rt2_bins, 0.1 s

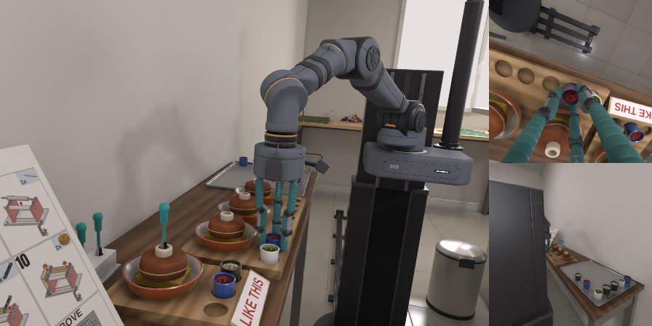R 603 -300 40, 0 1 -100, 47 88 1, 36. Base. Camera 1304 -192 359, -94 -24 -22, -26 96 5

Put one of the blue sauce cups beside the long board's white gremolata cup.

0 128 128 128 128 127 128 188 128 128 128
